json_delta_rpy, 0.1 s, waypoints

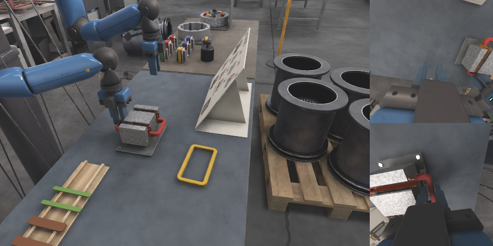R 322 -61 69, 3 -1 -100, -99 14 -3, 22. L 413 148 166, 0 0 -100, -13 -99 0, 25. Base. Camera 640 -744 583, -10 79 -60, 99 11 -3

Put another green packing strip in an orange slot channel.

{"right": {"position": {"x": -0.8, "y": -0.5, "z": 34.6}, "rotation": {"roll": 0.1, "pitch": -0.1, "yaw": 0.0}, "grip": 0.27}, "left": {"rotation": {"roll": 0.0, "pitch": -0.1, "yaw": 0.0}}, "base": {"forward": 0.0, "left": -0.1, "turn_left": 0.0}}
